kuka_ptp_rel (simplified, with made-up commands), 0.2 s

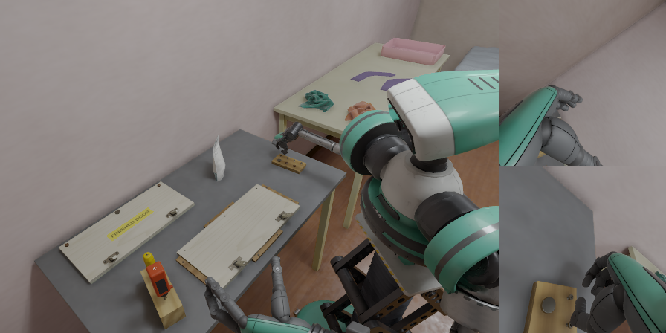R joints -29 31 60 85 20 -58 23, 120 -777 51, -13 -10 -99, 32 -94 6, 8, tips 17 30 106, 18 64 108, 6 44 74, -10 40 66, -21 39 60. L joints 25 26 13 121 79 -61 69, 488 173 508, 14 -99 8, -99 -14 1, 96, tips 15 12 123, 21 -106 124, 4 -106 125, -13 -107 122, -28 -104 102. Torso joints 333. Base. Camera 530 468 970, -15 -77 -61, -98 21 -3

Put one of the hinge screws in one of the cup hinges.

R: PTP_REL {A1 0.89, A2 0.22, A3 -0.40, A4 -1.79, A5 -0.70, A6 0.39, A7 0.79}
R: GRIP(8.5)
L: PTP_REL {A1 -0.03, A2 0.00, A3 0.03, A4 0.06, A5 0.01, A6 -0.01, A7 0.02}
